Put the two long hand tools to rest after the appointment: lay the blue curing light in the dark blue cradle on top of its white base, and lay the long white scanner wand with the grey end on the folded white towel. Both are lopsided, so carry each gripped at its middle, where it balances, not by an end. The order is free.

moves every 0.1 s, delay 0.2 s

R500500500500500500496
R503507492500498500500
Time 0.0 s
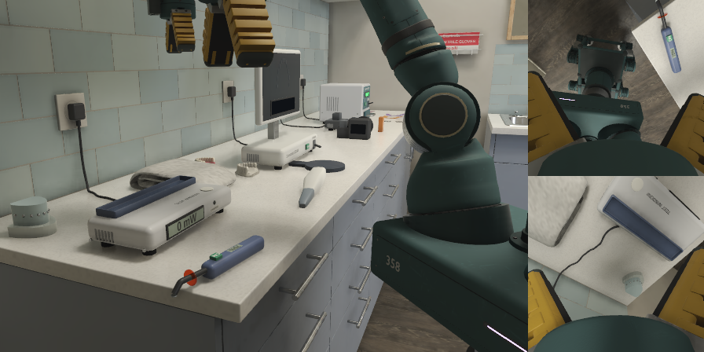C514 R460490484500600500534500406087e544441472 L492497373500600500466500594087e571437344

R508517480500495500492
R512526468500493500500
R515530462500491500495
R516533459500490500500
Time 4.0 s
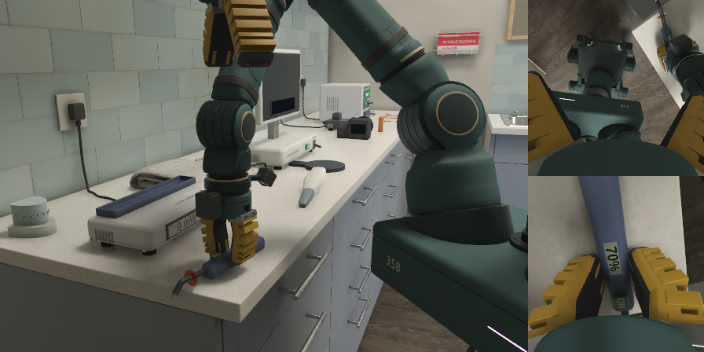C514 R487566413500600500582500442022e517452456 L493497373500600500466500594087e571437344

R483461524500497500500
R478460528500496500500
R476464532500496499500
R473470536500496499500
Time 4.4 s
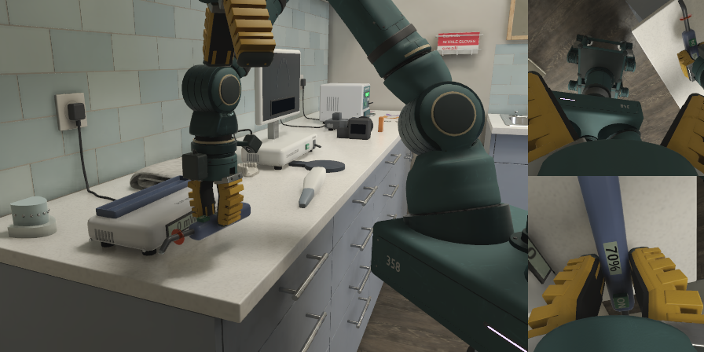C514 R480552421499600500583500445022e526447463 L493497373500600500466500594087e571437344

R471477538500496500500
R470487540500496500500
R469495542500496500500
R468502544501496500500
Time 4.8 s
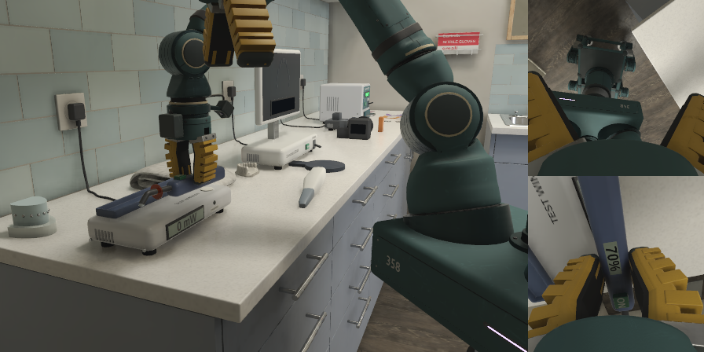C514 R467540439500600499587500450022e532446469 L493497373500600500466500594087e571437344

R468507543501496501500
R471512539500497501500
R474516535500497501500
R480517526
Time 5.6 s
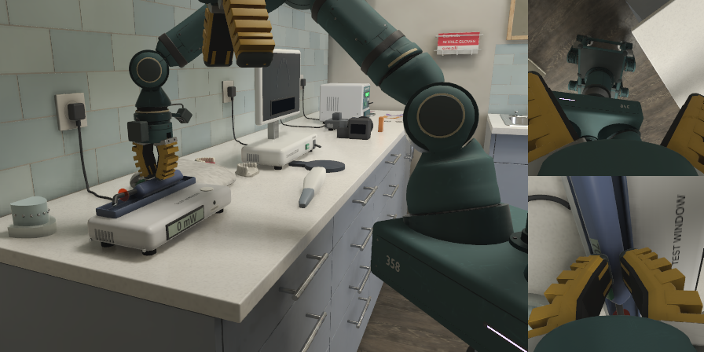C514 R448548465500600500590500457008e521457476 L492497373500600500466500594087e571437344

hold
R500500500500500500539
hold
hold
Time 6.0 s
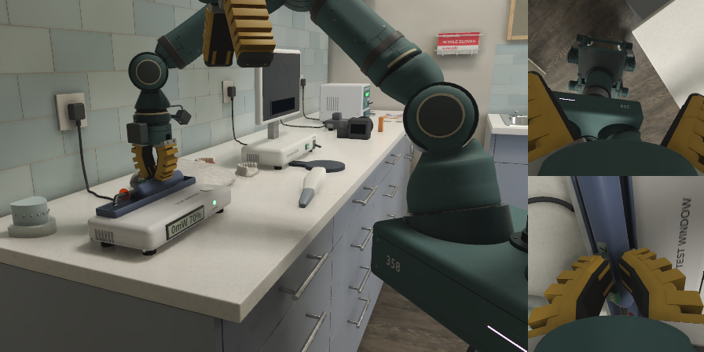C514 R448548465500600500590500457007e521457477 L492497373500600500466500594087e571437344

hold
hold
hold
hold
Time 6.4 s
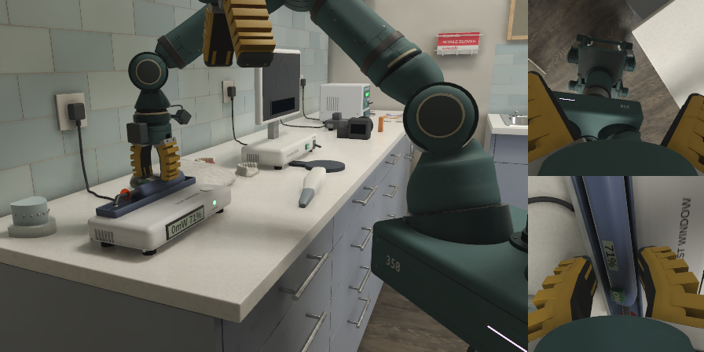C514 R448548465500600500590500457046e521457477 L492497373500600500466500594087e571437344

hold
R499505499
R499509498
R499509497
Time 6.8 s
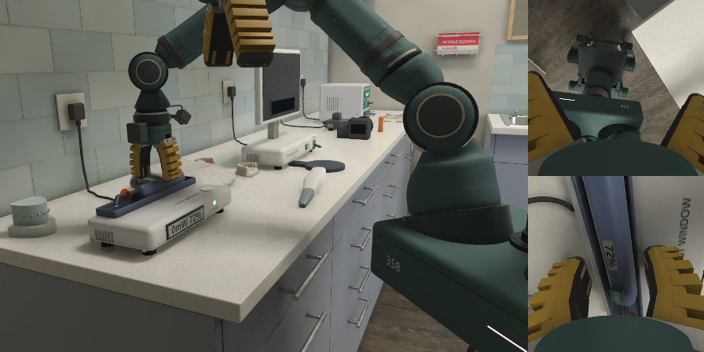C514 R448549465500600500590500457047e520458477 L493497373500600500466500594087e571437344

R499507498
hold
hold
hold
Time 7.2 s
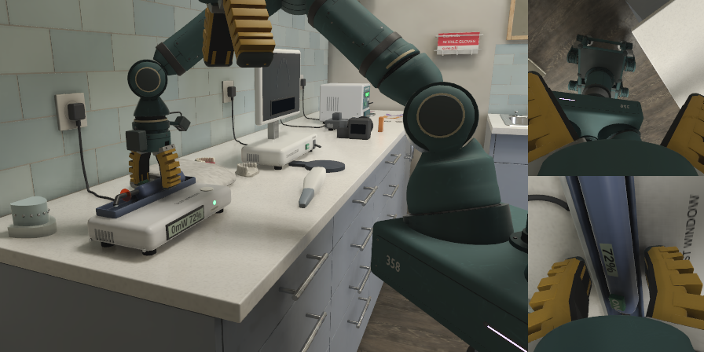C514 R448552464500600500590500457047e519459477 L493497373500600500466500594087e571437344

R500500500500500500470
hold
hold
hold
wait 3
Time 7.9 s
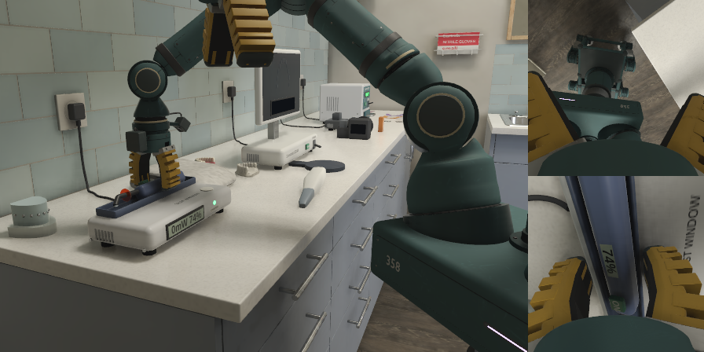C514 R448552464500600500590500457029e519459477 L492497373500600500466500594087e571437344

R500500500500500500492
hold
hold
R500500500500500500516
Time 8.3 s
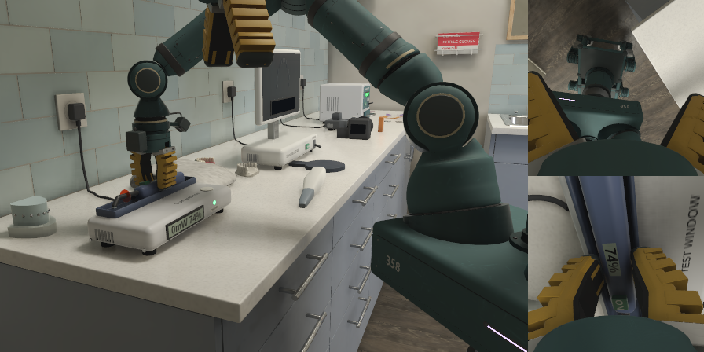C514 R448552464500600500590500457024e519459477 L492497373500600500466500594087e571437344

hold
hold
hold
hold
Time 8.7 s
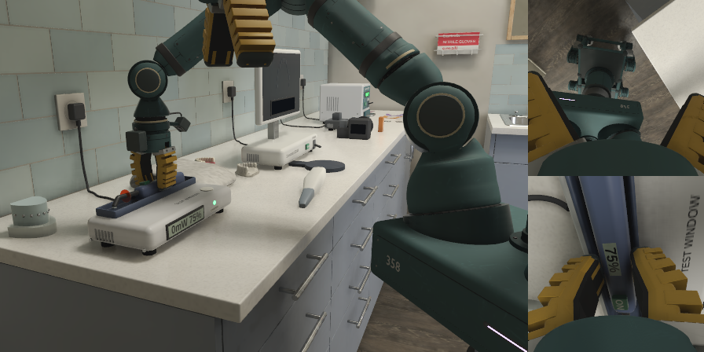C514 R448552464500600500590500457031e519459477 L492497373500600500466500594087e571437344

hold
hold
hold
R504484502
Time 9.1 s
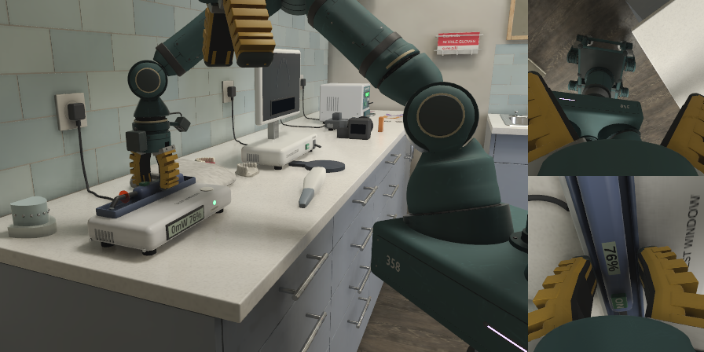C514 R448552464500600500590500457038e519459477 L492497373500600500466500594087e571437344

R510468506500499500505
R522462513502499499500
R534467520504498498508
R543477525505498498500
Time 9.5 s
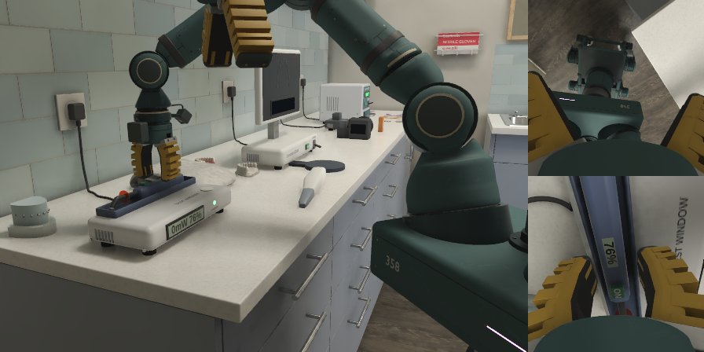C514 R451543466500600501591500458038e526453477 L492497373500600500466500594087e571437344

R547486528504498498500
R549493529504497498500
R550497530505497498506
R550499529505498498500
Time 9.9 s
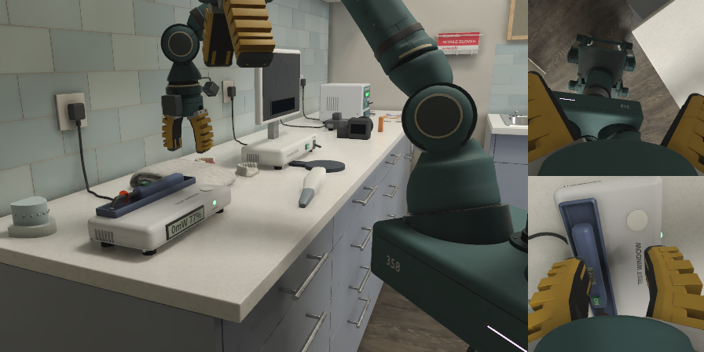C514 R466535475502600506592501460047e539445476 L492497373500600500466500594087e571437344

R548500528505498498500
R549501530505498497500
R549502529505498497505
R549505529505498498500
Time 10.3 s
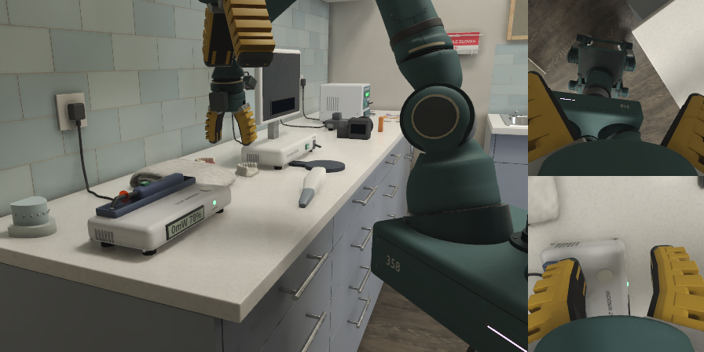C514 R490534488504599514593501464055e557437471 L492497373500600500466500594087e571437344

R549509529505497498500
R548515528504497498500
R546521527505498498506
R542527525505498498500
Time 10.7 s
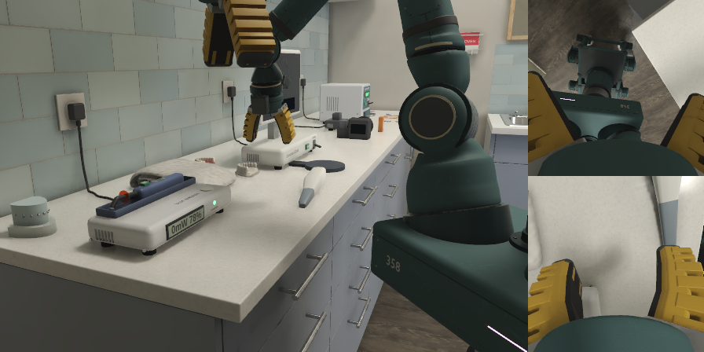C514 R510537500506598521595501468061e567434467 L493497373500600500466500594087e571437344

R537530522505498498500
R530530517504498498500
R522525512503499499500
R511515506
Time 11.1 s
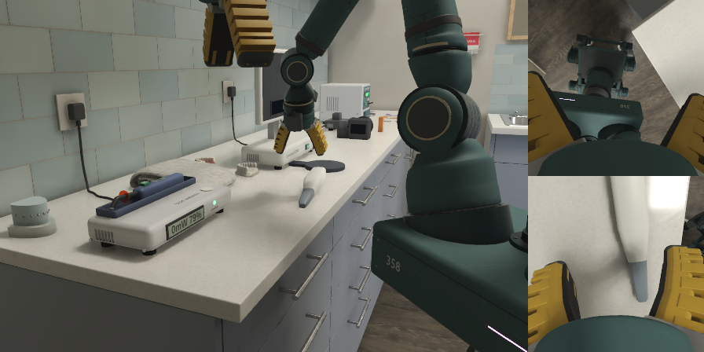C514 R527549510508596527596500470068e566435470 L493497373500600500466500594087e571437344

R504505502501500500503
hold
hold
hold
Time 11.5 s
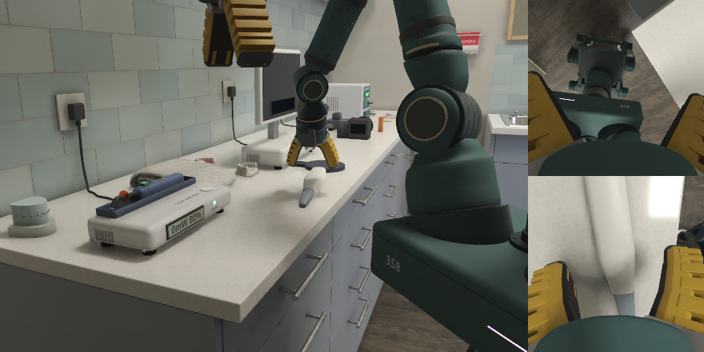C514 R532554512508595529596500471068e564436472 L492497373500600500466500594087e571437344

hold
hold
R501510504
R502520508500500500497
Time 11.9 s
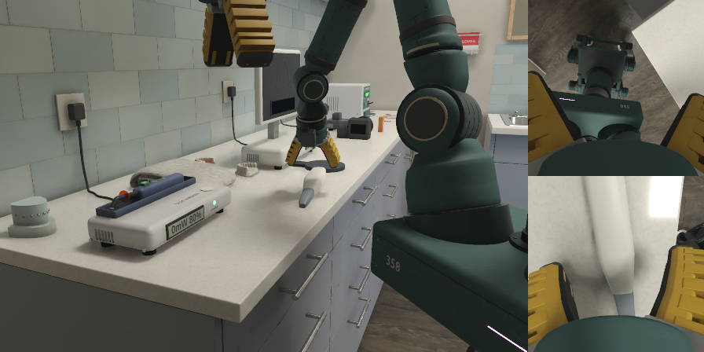C514 R532554512509595529596500471072e564436472 L492497373500600500466500594087e571437344

R502525510
R502524509500500500484
R503519506
R501514504
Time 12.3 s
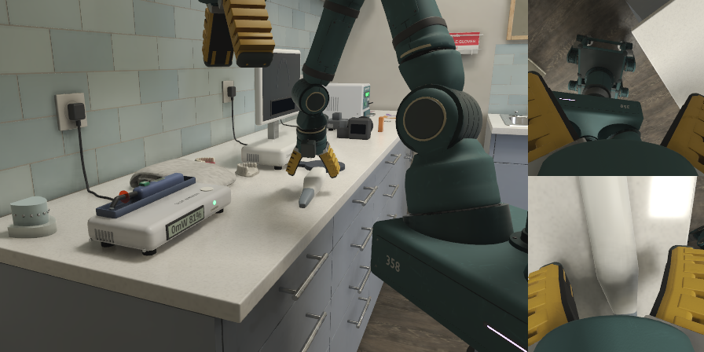C514 R532563516509595529596500471072e556440479 L492497373500600500466500594087e571437344

R500507503
hold
hold
R500499499500500500464
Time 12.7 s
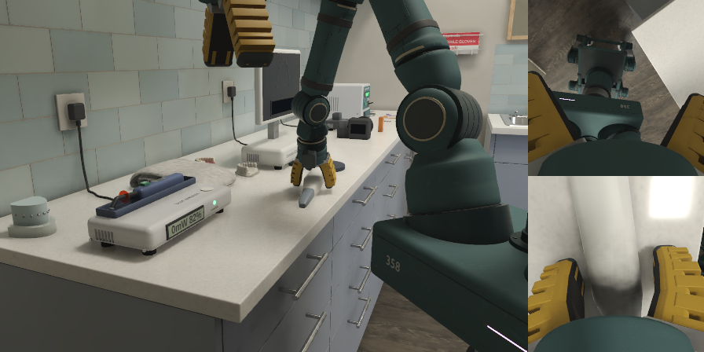C514 R533567517509595529596500471057e553442482 L492497373500600500466500594087e571437344

hold
R500500500
hold
hold
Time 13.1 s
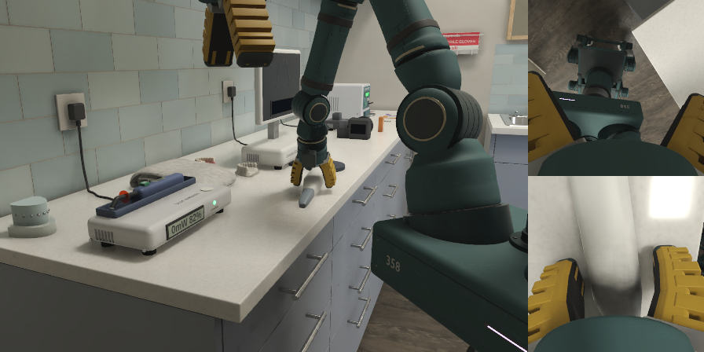C514 R533567517509595529596500471046e553442482 L492497373500600500466500594087e571437344

hold
hold
hold
R491491502500499500500
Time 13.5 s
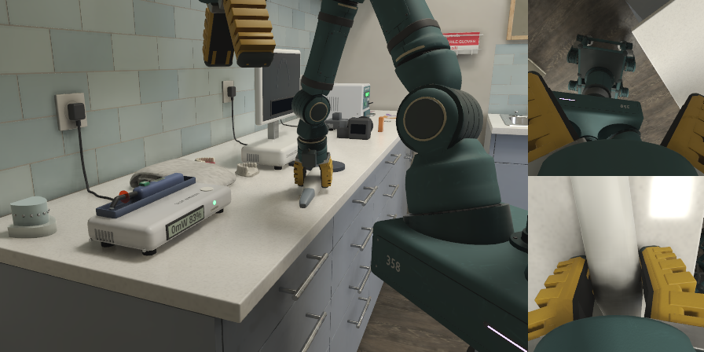C514 R533566517509595529596500471039e554442481 L493497373500600500466500594087e571437344

R481481504500498500500
R473472506500492500500
R468469506500485500500
R465469506500481500500
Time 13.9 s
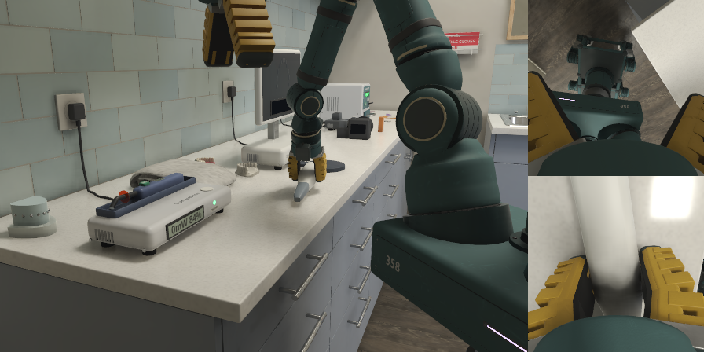C514 R528562518508595529596500473038e555441480 L492497373500600500466500594087e571437344

R463472507500481500500
R462476508501482500500
R460479508501481500500
R458483507500481500500
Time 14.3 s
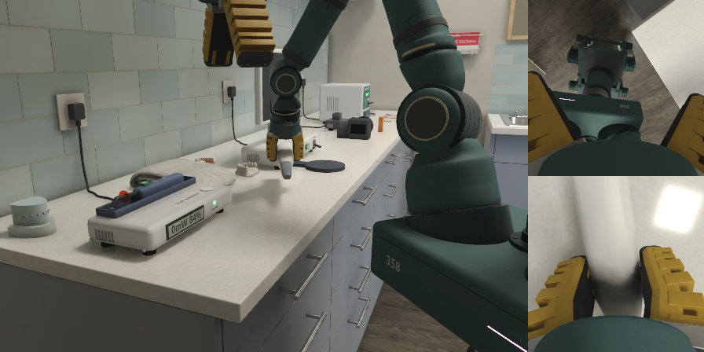C514 R511548521499595531600500503038e558438476 L492497373500600500466500594087e571437344

R456486508500481500500
R456490508500481500500
R457494508500482501500
R455497508500482501500e482514515
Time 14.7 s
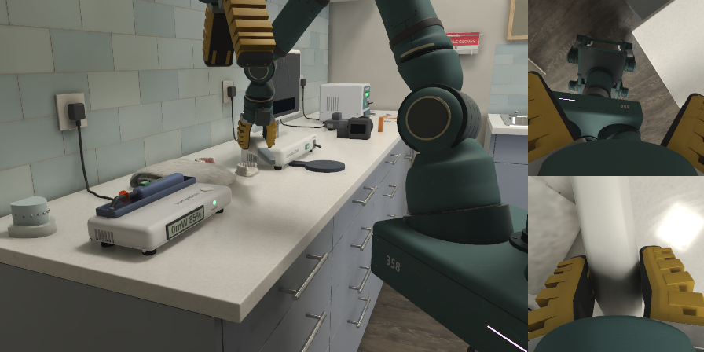C514 R493543525492595529595499530038e553441478 L492497373500600500466500594087e571437344

R455499509501482501500
R456502509501482500500
R455503508500481501500
R456506508500481501500
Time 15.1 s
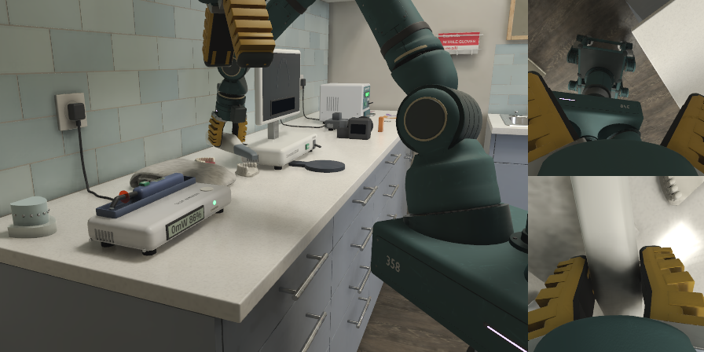C514 R474542529484595526584500554038e544447485 L492497373500600500466500594087e571437344

R457508508500482501500
R458511508500482500500
R462513508501483500500
R469513506501488501500
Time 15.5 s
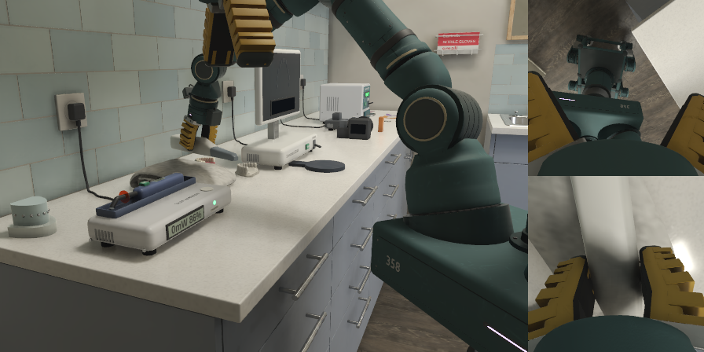C514 R456546532478595520567500574038e535458492 L492497373500600500466500594087e571437344

R478511504500494501500
R489506502
hold
R500499500
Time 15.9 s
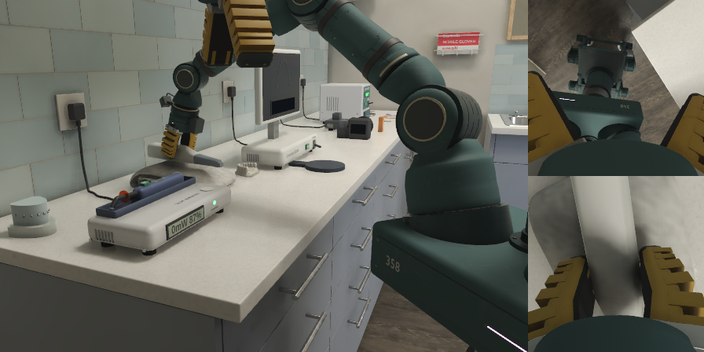C514 R446551534475595517558500582038e529465496 L492497373500600500466500594087e571437344

hold
hold
R500502500
R501504500
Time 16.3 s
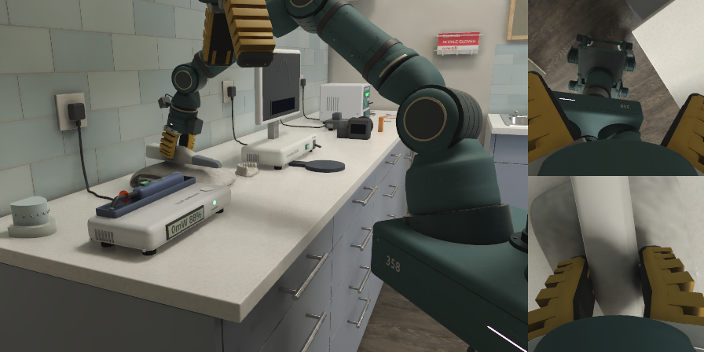C514 R446551534475595517558500582038e528467496 L492497373500600500466500594087e571437344

R501504500
R500503500
R500502500
hold
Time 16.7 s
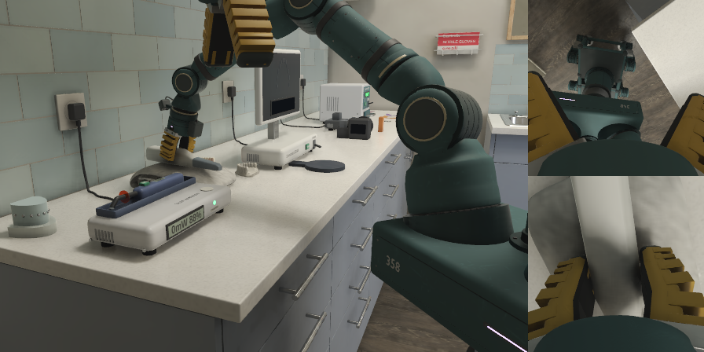C514 R446553534475595517558500582038e528467497 L492497373500600500466500594087e571437344

hold
R500501500500500500524
hold
hold
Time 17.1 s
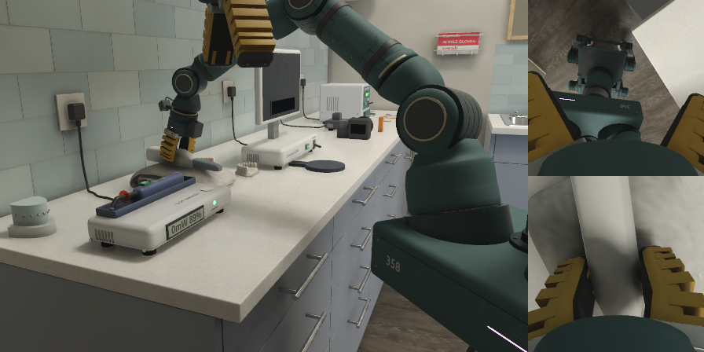C514 R446553534475595517558500582038e528467497 L492497373500600500466500594087e571437344

R500501500
hold
hold
R501495499500500500503
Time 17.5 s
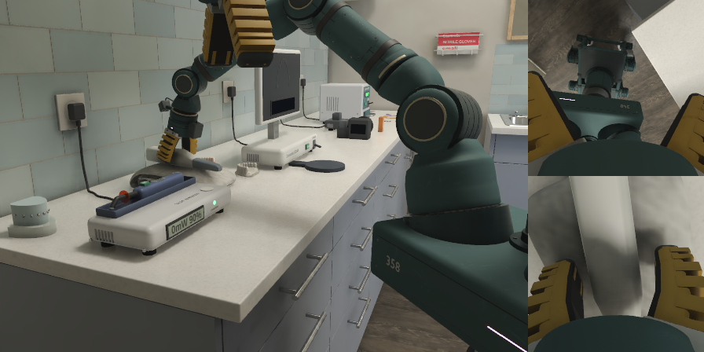C514 R446553534475595517558500582059e528467497 L492497373500600500466500594087e571437344

R505484496
R510471493500500500507
R515462489
R519460487500500500507
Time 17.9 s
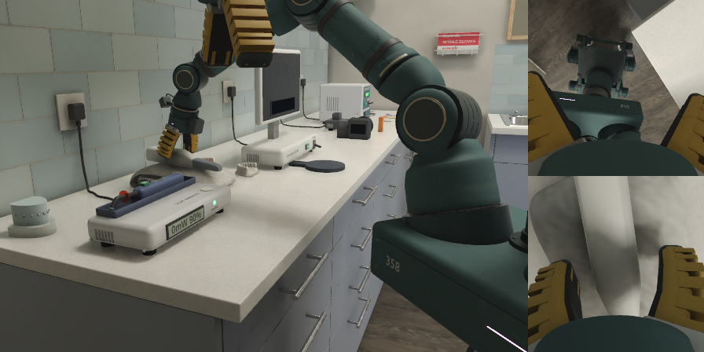C514 R448547533475595517558500582071e531463495 L492497373500600500466500594087e571437344

R522462485
R524464483500500500508
R526466481
R525471482
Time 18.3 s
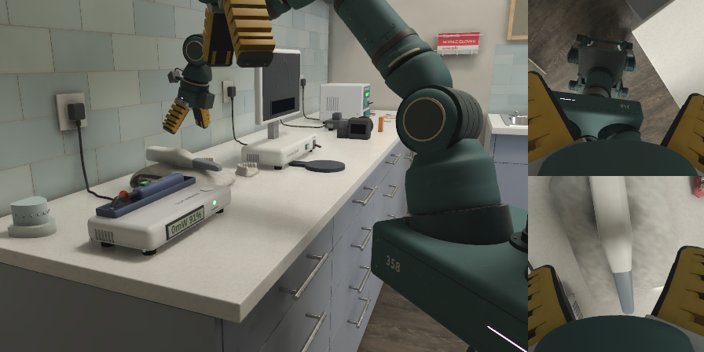C514 R455533527474595518558500582083e538454490 L492497373500600500466500594087e571437344

R522479485
R515486489
R508493494
hold
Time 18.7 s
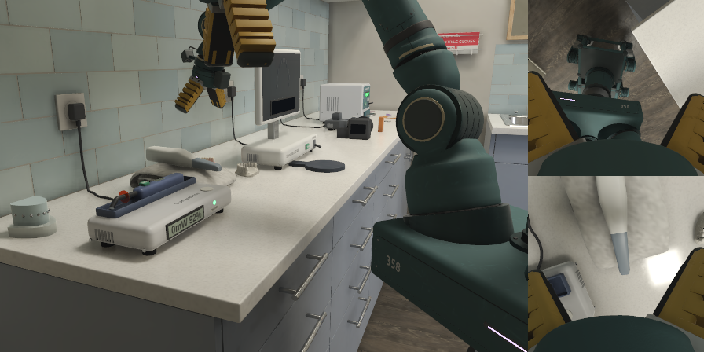C514 R466521520474595518558500582087e550442480 L493497373500600500466500594087e571437344

hold
hold
hold
hold
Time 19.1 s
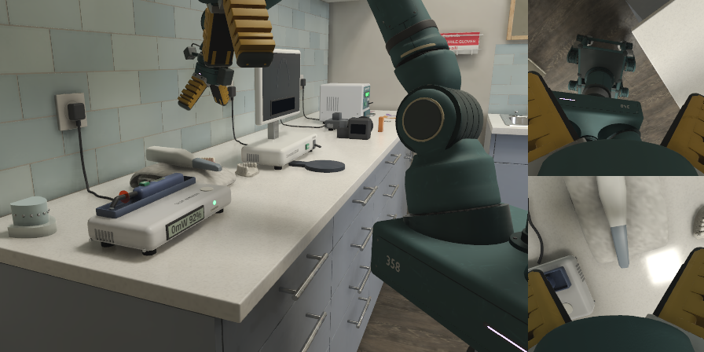C514 R466520519474595518558500582087e551442479 L492497373500600500466500594087e571437344

hold
hold
hold
hold
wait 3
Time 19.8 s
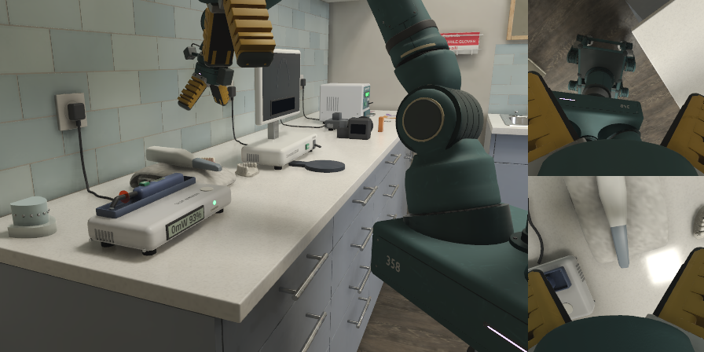C514 R466520519474595518558500582087e551442479 L493497373500600500466500594087e571437344

hold
hold
hold
hold
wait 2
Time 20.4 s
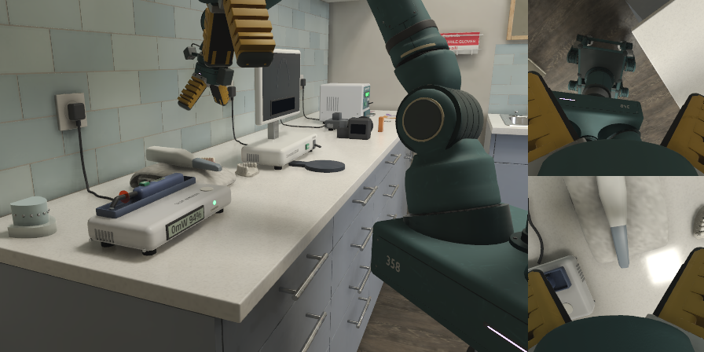C514 R466520519474595518558500582087e551442479 L492497373500600500466500594087e571437344

done
